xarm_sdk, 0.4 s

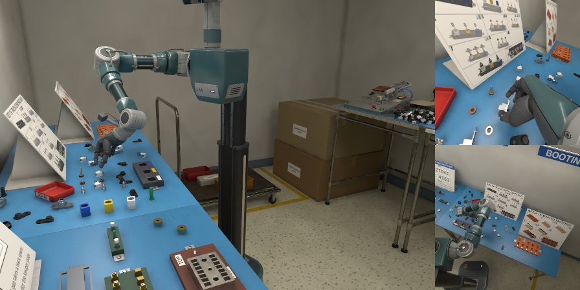R 539 -126 953, 44 -3 -90, -9 -100 -1, 20, tips 15 23 124, 15 72 125, 6 43 74, -10 40 66, -21 39 59. Base. Camera 1083 977 1389, -70 -64 -30, -68 73 1
arm.set_servo_cartesian([538.8, -126.0, 952.6, -179.5, -26.1, -5.5])
arm.set_gripper_position(176)
arm.move_thumb(14.8, 22.7, 124.3)
arm.move_index(14.7, 71.5, 125.2)
arm.move_middle(6.3, 43.5, 73.8)
arm.move_ring(-10.2, 40.1, 65.8)
arm.move_little(-21.1, 38.7, 59.2)
base.move(0.0, 0.0, 0.0)

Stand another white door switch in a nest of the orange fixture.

arm.set_servo_cartesian([539.4, -126.5, 945.3, -179.4, -26.0, -5.5])
arm.set_gripper_position(172)
arm.move_thumb(14.9, 22.6, 124.4)
arm.move_index(14.5, 70.6, 125.1)
arm.move_middle(6.2, 43.6, 73.9)
arm.move_ring(-10.2, 40.1, 65.6)
arm.move_little(-20.6, 38.7, 59.2)
base.move(-0.1, 0.2, 0.0)
